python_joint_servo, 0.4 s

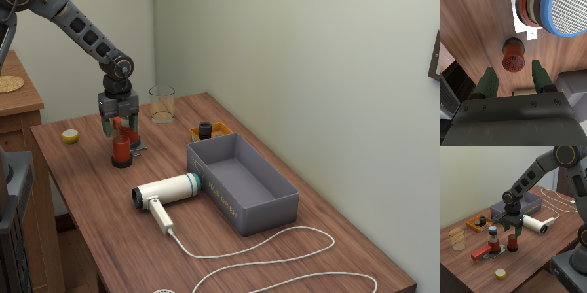R joints 60 21 120 1 39 -82, 255 -330 112, 0 1 -100, 37 -93 0, 64. Torso joints 522. Base. Camera -1198 -422 919, 85 -11 -51, -11 -99 3
arm.servo_j([1.042, 0.362, 2.102, 0.011, 0.681, -1.433])
arm.gripper.move(0.064)
torso.move(0.522)
base.move(0.000, 0.000, 0.000)

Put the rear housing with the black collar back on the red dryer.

arm.servo_j([1.043, 0.393, 2.109, 0.010, 0.642, -1.433])
